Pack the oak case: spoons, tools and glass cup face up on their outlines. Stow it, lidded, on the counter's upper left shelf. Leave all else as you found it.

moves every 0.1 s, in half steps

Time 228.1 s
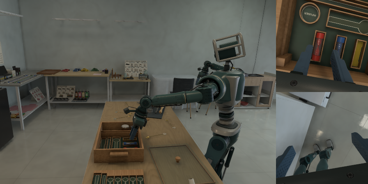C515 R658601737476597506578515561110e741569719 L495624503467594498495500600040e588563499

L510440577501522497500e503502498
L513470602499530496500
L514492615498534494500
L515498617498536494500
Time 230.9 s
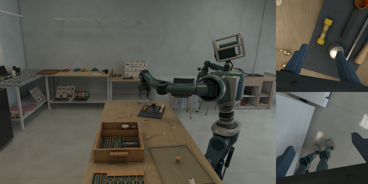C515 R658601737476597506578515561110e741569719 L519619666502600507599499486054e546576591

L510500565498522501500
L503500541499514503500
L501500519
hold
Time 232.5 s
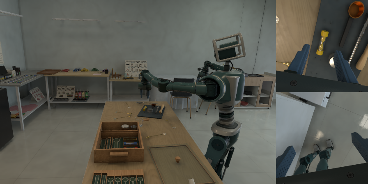C515 R658601737476597506578515561110e741569719 L520621672501600505597500477043e550575601

L502562477489502502500
L502574482
L502574492
L501566497
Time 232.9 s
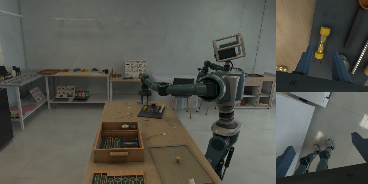C515 R658601737476597506578515561110e741569719 L520635669500600500597500476032e550582599

L500552500
L500538500
L500524500
L498512501
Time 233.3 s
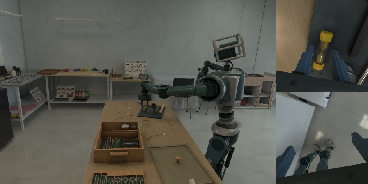C515 R658601737476597506578515561110e741569719 L520644669500600500597500476032e550585600

L500504500
hold
L500500500500500500480
hold
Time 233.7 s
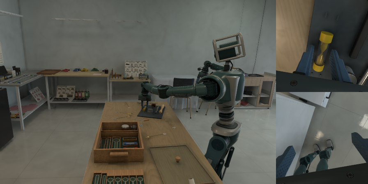C515 R658601737476597506578515561110e741569719 L520645669500600500597500476026e550586600

hold
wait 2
L500498500500500500494
hold
hold
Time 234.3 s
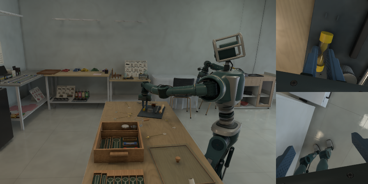C515 R658601737476597506578515561110e741569719 L520644669500600500597500476016e550586600

hold
L500488500
L500472500
L499444496500498500500
L497420488500496500500
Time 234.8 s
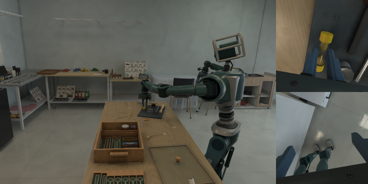C515 R658601737476597506578515561110e741569719 L520639668500600500597500477016e550583599

L493412464499486498500
L490422437499476498500
L484448410500466500500
L481476395500460500500
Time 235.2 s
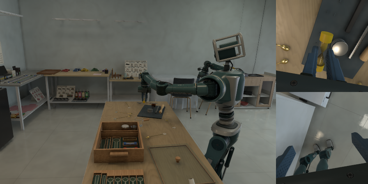C515 R658601737476597506578515561110e741569719 L518623657500600501600500492016e545577587

L477492386499456498500
L478498387499456498500
L481502388499458498500
L480500386500456500500
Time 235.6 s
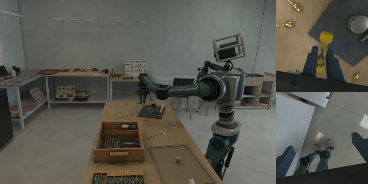C515 R658601737476597506578515561110e741569719 L513622633500600500597500524016e543578564

L478500387500456500500
L478500387499458498500
L478500387499458498500
L478500387499456498500
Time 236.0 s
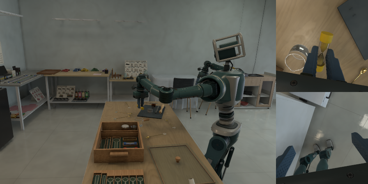C515 R658601737476597506578515561110e741569719 L509622609500600500585500553016e547577545

L479500389500456500500
L478500387500458500500
L478500387498458501500
L478500387497456499500
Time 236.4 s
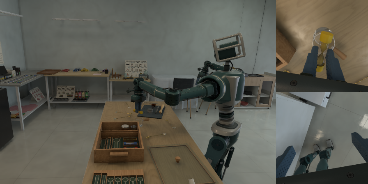C515 R658601737476597506578515561110e741569719 L504622585500600500564500577016e554575529

L478500387500456500500
L478500387500458500500
L480500386500458500500
L480500386500456500500
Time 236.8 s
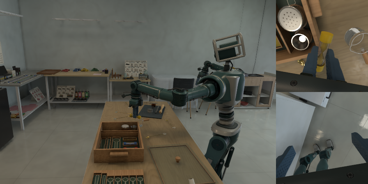C515 R658601737476597506578515561110e741569719 L500622562500600500537500593016e561573519

L478500387500456500500
L479500389500456500500
L480500398498460501500
L483500406498466501500
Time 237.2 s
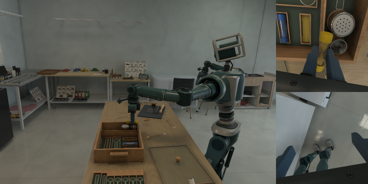C515 R658601737476597506578515561110e741569719 L495622539500600500506500600016e566571513

L486500432500476500500
L491500458500484500500
L496500483
hold
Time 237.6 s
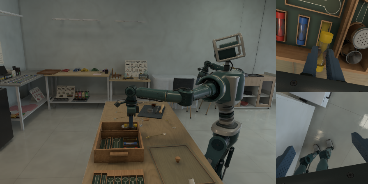C515 R658601737476597506578515561110e741569719 L493622528500600500493500600016e567570513

L500500500
hold
L500502500500498500500
L498510504
L496524505
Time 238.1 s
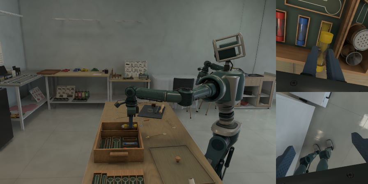C515 R658601737476597506578515561110e741569719 L493623529500600500492500600016e567570513

L496544505
L497560502
L497566502
L498564501
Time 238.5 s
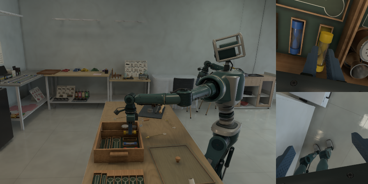C515 R658601737476597506578515561110e741569719 L493636529500600500492500600016e566572514

L500552500
L500534500
L500516500
L500506500498500501500
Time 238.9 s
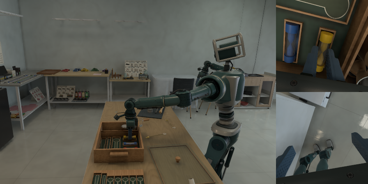C515 R658601737476597506578515561110e741569719 L493642529500600500492500600016e565573515

hold
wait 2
L500498500
hold
L501496502
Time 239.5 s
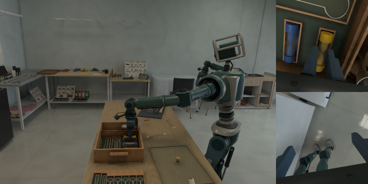C515 R658601737476597506578515561110e741569719 L493642529500600500492500600016e565573514

hold
hold
hold
L499506498
L499510498500500500510
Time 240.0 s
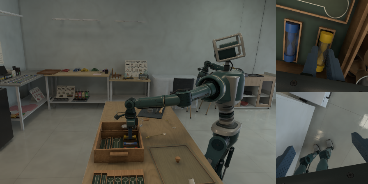C515 R658601737476597506578515561110e741569719 L493642529500600500492500600016e565573514

L500508500500500500506
hold
hold
hold
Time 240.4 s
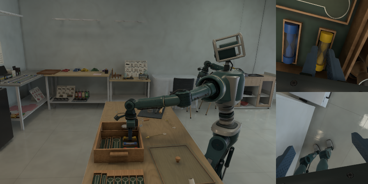C515 R658601737476597506578515561110e741569719 L493643529500600500492500600022e565573515

hold
L500498500
L500488500
L500470500
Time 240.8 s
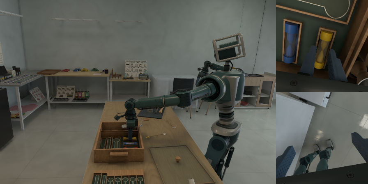C515 R658601737476597506578515561110e741569719 L493642529500600500492500600022e565573514

L501444504500502500500
L504422514500504500532
L511412538501512502500
L519418562501520502500
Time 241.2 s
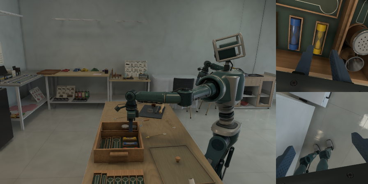C515 R658601737476597506578515561110e741569719 L494628533499600500496500600037e567571513

L525444584500528500500
L529468601500534500500
L531488612501538502500
L532498613501538502500
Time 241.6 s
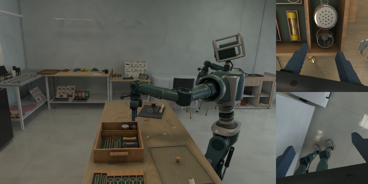C515 R658601737476597506578515561110e741569719 L499619553498600500520500598054e565571514

L532502613501536502500
L532500613502536503500e471508532
L531500612502538503500e468506535
L532500613501538502500e466506542
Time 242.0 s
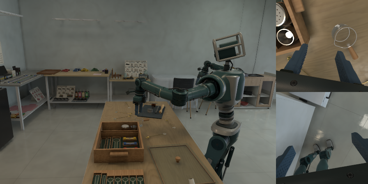C515 R657601737476597506578515561110e741569718 L506619576496600502545500589054e560573521

L532502613501538502500
L532500613501536502500
L531500612503536501500
L531498612504536502500
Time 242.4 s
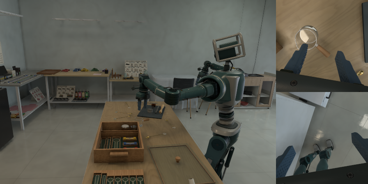C515 R658601737476597506578515561110e741569719 L513619600496600504567500574054e552575533

L531500612504536502500
L534500612503538501500
L534500612503538501500
L534500612502536503500
